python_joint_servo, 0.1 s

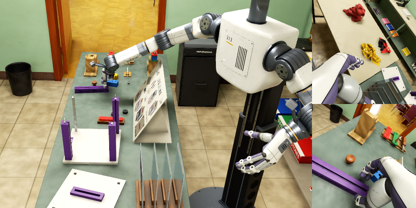R joints 14 59 -26 48 30 -61 110, 371 -771 49, 13 -5 -99, -40 -92 0, 40, tips 15 19 124, 24 74 125, 6 74 125, -10 40 66, -21 39 60. L joints -16 48 46 128 78 -80 79, 427 381 422, 36 -79 -49, -72 -57 39, 96, tips 15 12 123, 21 -106 124, 4 -106 125, -13 -107 122, -28 -104 102. Torso joints 860. Base. Camera 1145 944 1134, -47 -70 -54, -85 53 5
right.servo_j([0.241, 1.035, -0.460, 0.839, 0.525, -1.063, 1.920])
right.gripper.move(0.040)
right.move_thumb(0.015, 0.019, 0.124)
right.move_index(0.024, 0.074, 0.125)
right.move_middle(0.006, 0.074, 0.125)
right.move_ring(-0.010, 0.040, 0.066)
right.move_little(-0.021, 0.039, 0.060)
left.servo_j([-0.285, 0.833, 0.798, 2.234, 1.367, -1.399, 1.378])
left.gripper.move(0.096)
left.move_thumb(0.015, 0.012, 0.123)
left.move_index(0.021, -0.106, 0.124)
left.move_middle(0.004, -0.106, 0.125)
left.move_ring(-0.013, -0.107, 0.122)
left.move_little(-0.028, -0.104, 0.102)
torso.move(0.860)
base.move(0.000, 0.000, 0.000)

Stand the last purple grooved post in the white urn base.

right.servo_j([0.284, 0.980, -0.475, 0.744, 0.489, -1.013, 1.905])
right.move_index(0.024, 0.075, 0.126)
right.move_ring(-0.011, 0.040, 0.066)
left.servo_j([-0.286, 0.833, 0.799, 2.234, 1.368, -1.399, 1.377])
